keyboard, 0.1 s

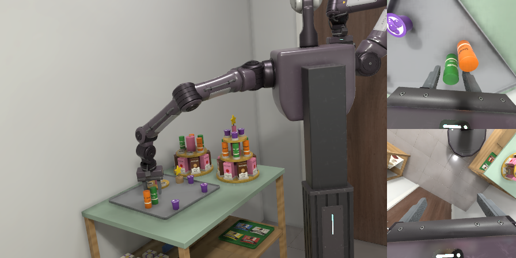R 678 208 1918, 0 100 0, -100 0 -1, 110. L -248 669 1664, 1 98 21, -100 0 3, 48. Base. Camera 730, -2 23 97, 99 10 0

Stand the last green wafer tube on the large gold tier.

L> x22
